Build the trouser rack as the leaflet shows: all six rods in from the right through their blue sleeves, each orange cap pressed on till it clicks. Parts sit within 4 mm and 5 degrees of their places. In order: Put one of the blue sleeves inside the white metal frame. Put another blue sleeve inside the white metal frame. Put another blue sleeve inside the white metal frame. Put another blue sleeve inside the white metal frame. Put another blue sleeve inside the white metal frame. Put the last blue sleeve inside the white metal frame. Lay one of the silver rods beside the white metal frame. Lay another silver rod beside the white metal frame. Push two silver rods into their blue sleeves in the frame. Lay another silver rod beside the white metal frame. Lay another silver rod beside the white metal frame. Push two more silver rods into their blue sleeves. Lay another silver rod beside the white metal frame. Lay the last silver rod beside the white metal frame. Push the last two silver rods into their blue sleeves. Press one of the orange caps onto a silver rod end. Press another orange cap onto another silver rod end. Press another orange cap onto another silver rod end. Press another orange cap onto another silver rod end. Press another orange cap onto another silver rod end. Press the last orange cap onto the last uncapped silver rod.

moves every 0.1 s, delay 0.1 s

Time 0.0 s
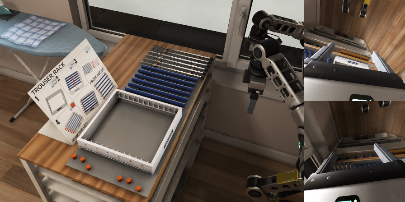C544 R605708523499600500470500404110e670682534 L582688443500600500471500404110e612668387

hold
R500498500 L500498500
R500494500e500494500 L500494500e500494500
R500487500e500487500 L500488500e500486499
R500481500e500481500 L500482500e500481500
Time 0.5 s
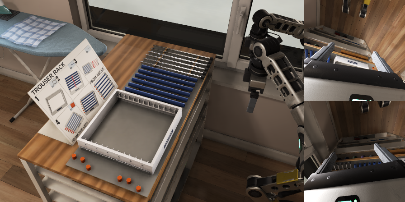C544 R605706523500600500470500404110e670681534 L582686443500600500471500404110e612667388

R500477500e499479499 L500477500e500480502
R500474500e499478498 L500474500e509477508
R500477500e499478499 L500476500e508478505
R500480500e500479500 L501479500e501479500
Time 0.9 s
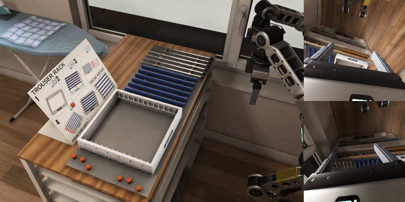C544 R605695523499600500470500404110e670672534 L582676443500600500471500404110e614658389

R500481500e500480500 L499481500e499480499
R500480500e500480500 L499480500e501480501
R500479500e500480500 L500479500e502479501
R500479500e500480500 L501479500e501479500
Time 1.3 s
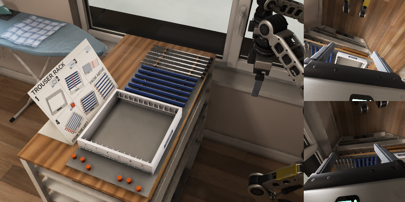C544 R605687523499600500470500404110e670663534 L582667443500600500471500404110e614649390

R500480500e500480500 L500480500e499480499
R500481500e501480501 L500481500e496481498
R500481500e501480500 L500481500e497480498
R500480500e500480500 L500480500e500480500
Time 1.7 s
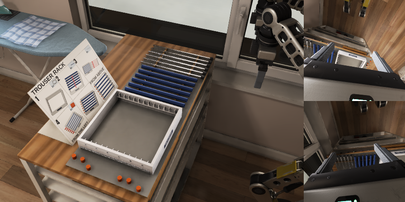C544 R605678523499600500470500404110e670654534 L582658443500600500471500404110e614640389

R500480500e500480500 L500479500e502479501
R500481500e500480501 L500481500e496481497
R500485500e502482502 L500485500e493481493
R500492500e502488502 L499492500e496486495
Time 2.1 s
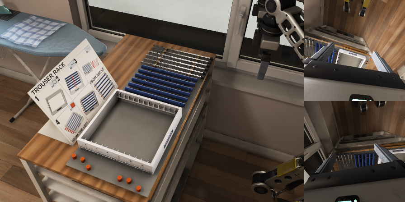C544 R605669523499600500470500404110e670645534 L582649443500600500471500404110e613631389

R500497500
hold
L500499500
hold
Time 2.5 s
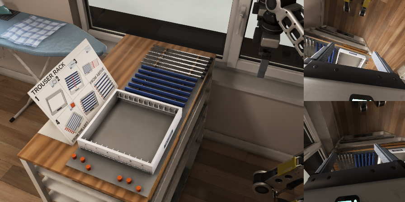C544 R605668523499600500470500404110e670642534 L582648443500600500471500404110e612628387

hold
B502500500
B509500498
B521500495
B534500492
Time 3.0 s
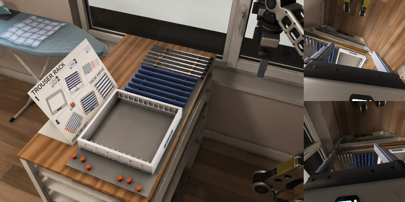C544 R603668524499600500470500405110e667642535 L580648444500600500470500404110e608628389

B544500490
B553499489
B559499488
B562499486
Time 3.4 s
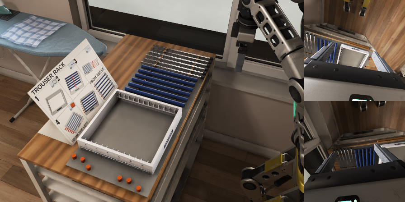C544 R589668530499600500468500405110e655642540 L564648451500600500468500405110e592628395

B563499486
B562499486
B558500487
B551500489
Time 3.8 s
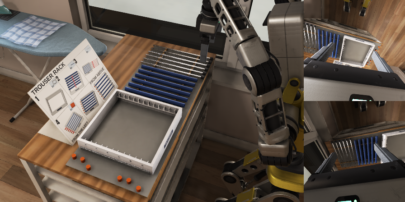C544 R567668543499600500464500407110e633642549 L539648465500600500464500407110e565628407

B543500491
B533499493
B521499495
B509500498
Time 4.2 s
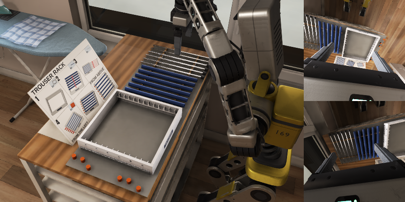C544 R551668552500600500461500408110e618642556 L521648475500600500461500408110e545628416

hold
hold
hold
hold
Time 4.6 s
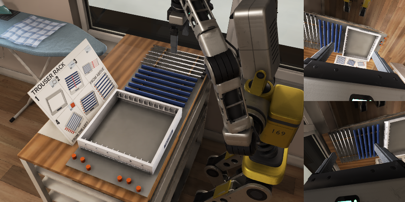C544 R550668552499600500461500408110e616642557 L519648475500600500461500408110e543628417

hold
hold
hold
hold
R500500499499502501500
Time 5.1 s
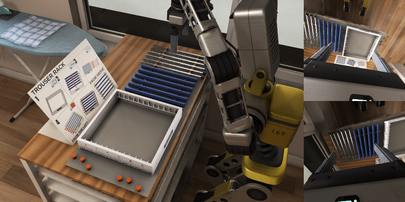C544 R550668553499600500460500408110e616642557 L519648476500600500461500408110e543628417

R499500499498504502500
R499500498497505503500
R499500497496507504500
R499501497494509504500e508501500
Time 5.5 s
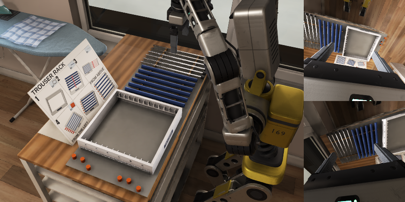C544 R550668552496600497455495411110e617642558 L519648476500600500461500408110e543628417

R498500496492511505500
R497499495491513506500
R497498494490515506500e512504501
R497497493488517507500e514504500
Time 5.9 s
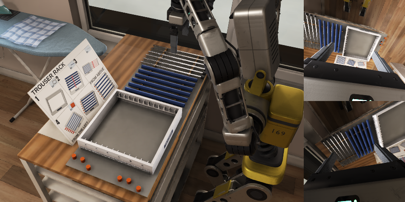C544 R549668550485598484438478424110e623644558 L519648476500600500461500408110e543628417

R496496492485518507500e515505502
R495494492483519507500e515507503
R494492492481521506500e516508503
R494490491478522506500e516510504
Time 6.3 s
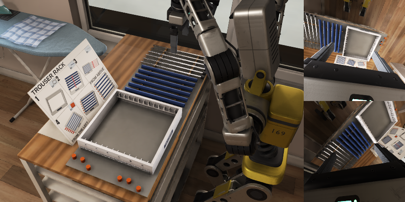C544 R547665546468589467423456454110e629647559 L519648476500600500461500408110e543628417

R494487491475523505500e517511504
R494485492472524504500e517512504
R494482493469524503500e517514504
R494478495465523501500e517516505
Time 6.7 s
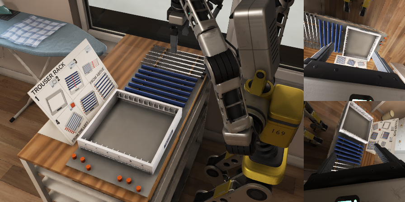C544 R544658542448568449419442506110e637652561 L519648476500600500461500408110e543628417

R494475498462522500500e516516505
R495473500459521498500
R496471503455520497500
R497469507452517495500
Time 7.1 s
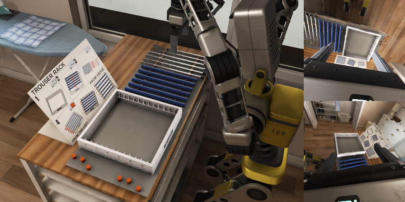C544 R542648542432538437427462556110e642657563 L519648476500600500461500408110e543628417

R498469512450514493500
R498470516447511492500
R499472520444507491500
R499476524442503490500
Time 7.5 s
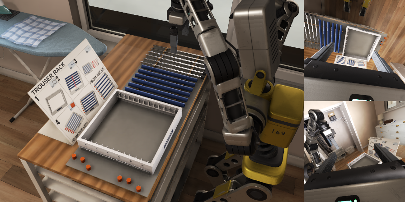C544 R541633549421491440441535573110e648670567 L519648476500600500461500408110e543628417

R498480527441500488500e504522507
R496484529440496488500e501523508
R494491530439492488500e499523508
R492498530439489487500e497522508
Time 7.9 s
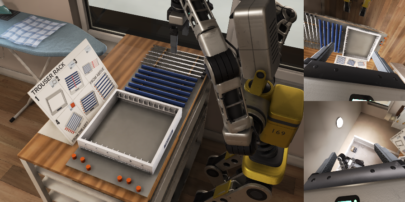C544 R540627560418462457450584520110e649677569 L519648476500600500461500408110e543628417

R489505529439487487500e495521508
R485512525439484486500e491520509
R481519520439482486500e489519509
R477524514440481485500e488517509
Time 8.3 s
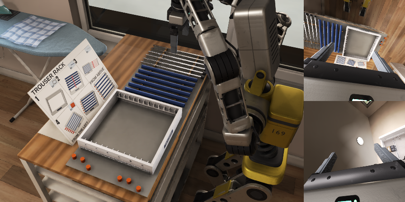C544 R533631573414451484479561424110e645688574 L519648476500600500461500408110e543628417

R475530506441481484500e488514508
R473534498442481483500e486513508
R471541491443482481500
R468551484445484477500
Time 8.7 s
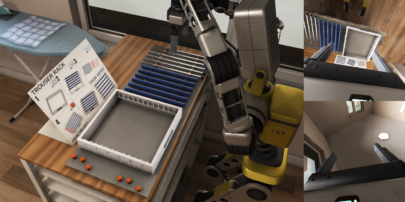C544 R521647572405468496512479403110e638694577 L519648476500600500461500408110e543628417

R468558480452489473500e478509508 Le500500499
R473562479465494470500e477505507
R479562479477496468500e477503508
R486560482489497469500e477501505 Le500499499
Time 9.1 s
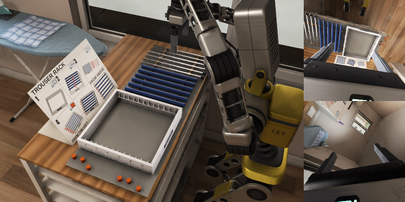C544 R510669564400503494503430429110e631697580 L519648476500600500461500408110e543628417

R493555484497497470500e479499504 Le500501500
R500552483500496471500e478499504
R506548481501495472500e481497503 Le500500500
R511544481502494473500e482495502
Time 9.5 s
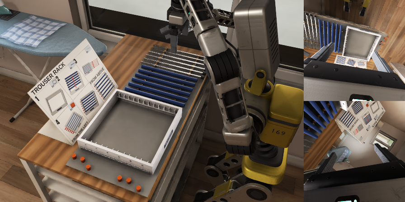C544 R508693557412545488475431432110e622697582 L519648476500600500461500408110e543628417

R516538482504493474500e482494501 Le500502501
R519534484504493475500e483495501
R521529486505493476500e482493500
R523525488505492477500e485492500
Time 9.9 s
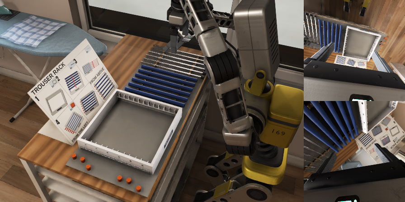C544 R515709549437576484458449425110e614695582 L519648476500600500461500408110e543628417

R524520490505492479500e488492500
R524516492505493481500e487493499
R523512494505494482500e488493499
R522509496505494484500e490494499
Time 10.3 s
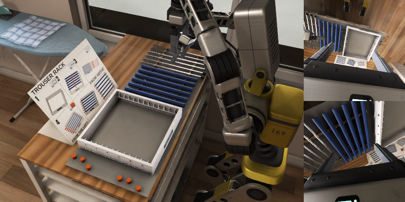C544 R526718545465592485455469416110e608691582 L519648476500600500461500408110e543628417

R520507498505494486500e492494499
R518505499504495487500e492495499
R515503499504496489500e493495499
R513502500503496491500e495495499
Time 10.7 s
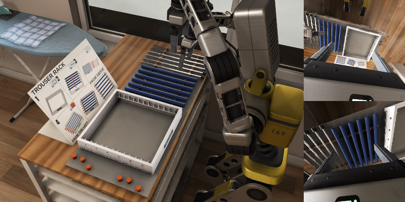C544 R535720544485598490457484411110e604689581 L519648476500600500461500408110e543628417

R511501500502497492500
R508500500502498494500
R505500500502498496500
R503500500
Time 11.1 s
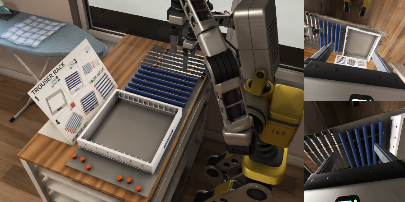C544 R539721544496600493460492409110e602687581 L519648476500600500461500408110e543628417

hold
hold
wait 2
L500502503501499499500
L500504507503498499500
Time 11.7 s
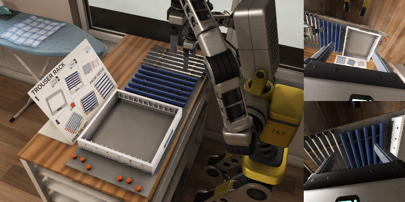C544 R539721544497600494460493409110e602687581 L519648476500600501461501408110e543628417

L500506510504497498500
L501507513505497497500
L502508518507495496500
L503509522509493494500
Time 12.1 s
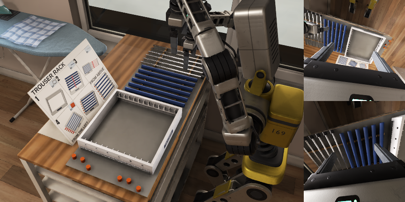C544 R539721544497600494460493409110e602687581 L520651482504600509467510406110e541629417

L505511525510492492500
L506511527511491491500
L508510530512489489500
L510509532513487486500e485507498
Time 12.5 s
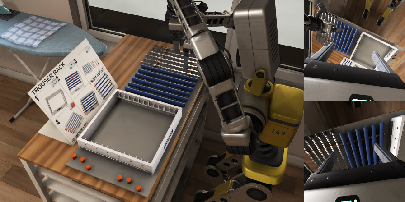C544 R539721544497600494460493409110e602687581 L522655492513596524480526406110e538630417

L512508534513485483500e483509497
L513505535512483480500e483509497
L515502535512482477500
L515499535512480474500
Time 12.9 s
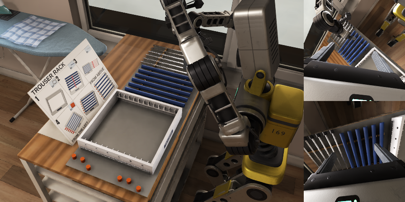C544 R539721545497600494460493409110e602687581 L527658508530584546512544411110e532633416

L514495534511478470500e483511496
L512492533509478467500e481513496
L509489530508477464500e481513496
L505486528506476460500e482513495
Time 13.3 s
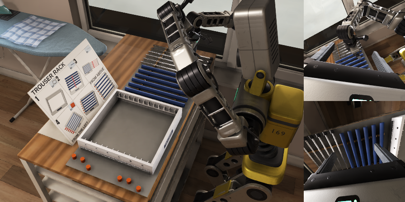C544 R539721545497600494460493409110e602687581 L533656522543557569560539430110e525637415

L500485525504476457500e482514495
L494486521503477455500e481515495
L488488517502477454500e482517494
L482491514500477452500e482518494
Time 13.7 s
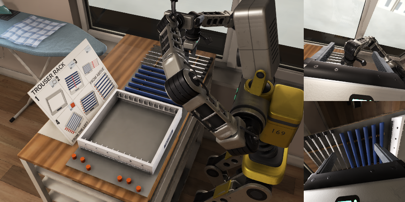C544 R539721544497600494460493409110e602687581 L532650533541524588591490460110e517643413

L478496511499477450500
L473501506499478449500
L470508502498478450500
L467515498498478450500e485519494
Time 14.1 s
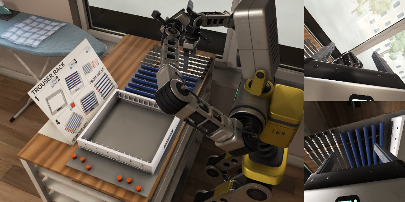C544 R539721544497600494460493409110e602687581 L521649536517501598566426489110e510651411

L466522494498478449500e486520494
L464528491498477446500
L464536489496476443500
L467543488496475441500e492514500
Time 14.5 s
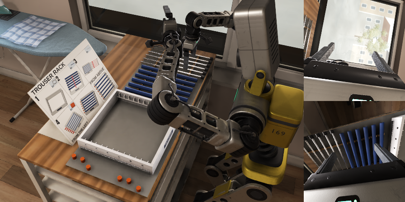C544 R539721544497600494460493409110e602687581 L504662533480507598481402503110e502662408

L473548487496475441500e493513503
L480551485495474443500e494513505
L489552483493474446500e495511506
L497552482492474449500e496510506
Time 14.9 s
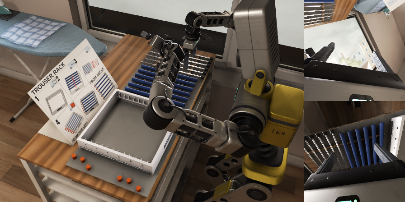C544 R539721544497600494460493409110e602687581 L496681527464536586418443489110e500666409

L505550479491474453500
L511546477490475458500
L516541476489476462500
L519536475487477466500
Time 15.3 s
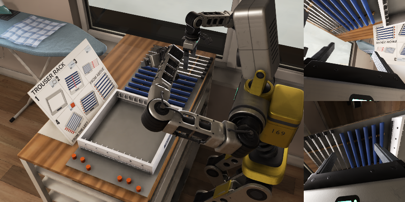C544 R539721544497600494460493409110e602687581 L499702517471570566410503457110e498671411

L521530475486479470500
L522525476486481474500
L521520477487483477500
L520515479488486481500e497510502
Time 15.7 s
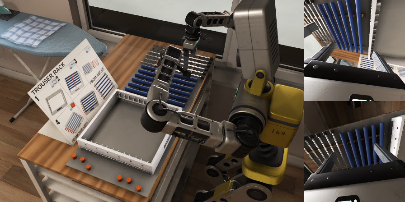C544 R539721545497600494460493409110e602687581 L508715507489590543435526429110e497674413

L518511481489488484500
L516508484490490487500
L513506487491492490500
L509504490493494493500
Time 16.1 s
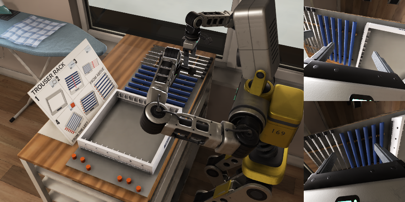C544 R539721544497600494460493409110e602687581 L516720499505596528455527415110e496677414

L506503493495496495500
L504502496497498497500
hold
hold
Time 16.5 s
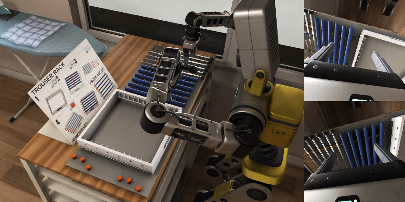C544 R539721544497600494460493409110e602687581 L518721496510597522462524411110e496677414

R500502500500500500460 L500501501500500500460
R498511496500500500460 L502510506500500500460
R496521492500500500460 L505521513500500500460
R495531488500500500460 L508530518500501500460
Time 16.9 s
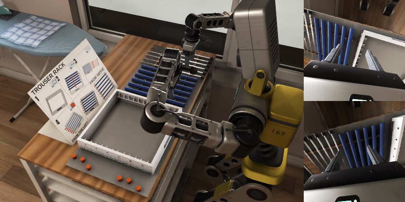C544 R538726543497600494460493409062e601689581 L519725499510597522462524411058e496680417

R494537487500500500466 L509536520501501500470
R495540488e494509500 L508540518
R496539491 L506540514
R498533495 L504535509
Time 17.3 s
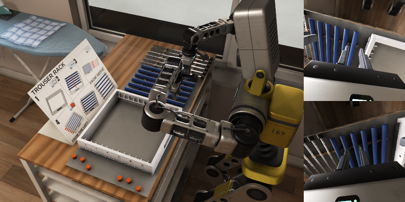C544 R536740538497600494460493409028e598692581 L522740506510597522461524411028e496686424

R500525498 L502527504
R500513499 L501514501
R500504500 L501504500
hold
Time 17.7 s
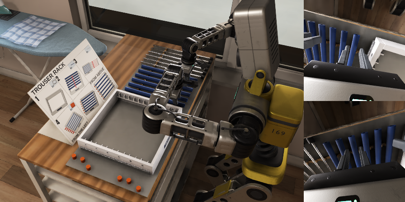C544 R536749537497600494460493409028e598696581 L523749508510597523461525411028e496692426

hold
R500509500 L500509502
R500518500 L501518504499499500500
R499520500 L502520505
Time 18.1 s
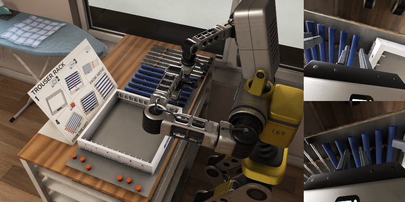C544 R536752537497600494460493409028e598696581 L523752508510597522461525411028e496693427

R499517499 L502516504
R500510499 L501510502
hold
R500500500
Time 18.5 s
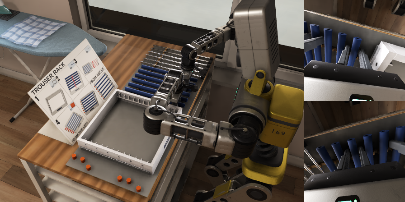C544 R536758537497600494460493409028e597699581 L524758510510597522462524411028e497697429

R500500500500500500472 L500500500500500500471
hold
hold
hold
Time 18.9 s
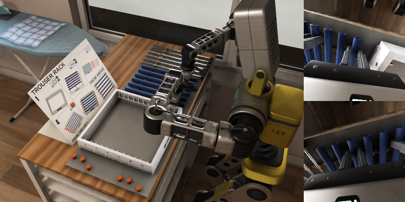C544 R536758537497600493460493409019e597699581 L524758510510597522461524411019e497697429

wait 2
R498490499 L498483499
R496479498 L496466498
R496474496 L494454497e500474494
R495474495500499500500 L492450495500501501500
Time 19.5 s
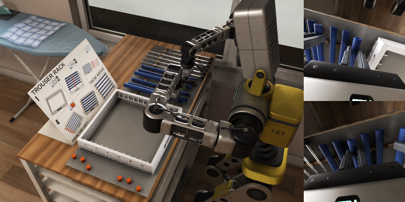C544 R535751536497600494460493409019e596697581 L522746509510597522462524411019e497690428

R492475493500496500500 L485451491500505502500
R489476490500492500500e483488495 L475459486500511503500
R485482486501486500500e478487493 L464475479499517504500
R481490483501482501500e474492491 L456489474498522506500
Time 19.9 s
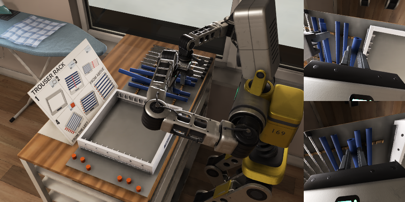C544 R531742533498600493468493405019e591693579 L514729504509597521450523416019e497683423

R478496481501479501500 L452498473498524507500
R478499480501476501500 L451500473498525508500
R478500480501475501500 L451501472498525508500
R477500480501476501500 L452500472499525508500
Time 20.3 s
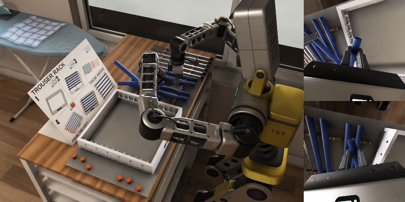C544 R521740523500600495507495400019e575691573 L491728490505599514419512443019e494685411

R477500480501476501500 L452500473499525508500e499500483
R478500480501476501500 L452500473498525508500e500498485
R478500480501476501500 L451500473498525508500
R477500480501476501500 L451500473498525507500
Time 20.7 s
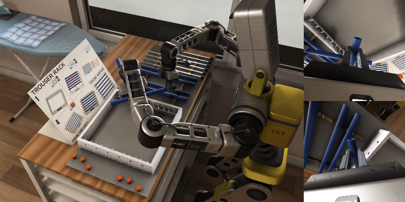C544 R512740515501600496538496408019e566691567 L472728479500599512404503473018e494685406

R477500480501476501500 L452500473498525507500
R478500480501476501500 L452500473499525508500
R477500480501476501500 L452503473499524508500
R477500480501476501500 L453508474499523507500
